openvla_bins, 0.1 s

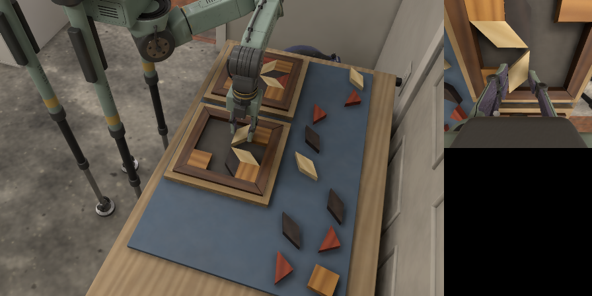R 59 -51 1067, 1 61 80, -95 -25 19, 38. Base. Camera 878, 0 -61 -79

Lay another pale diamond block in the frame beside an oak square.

128 129 129 128 128 128 73 128 128 128
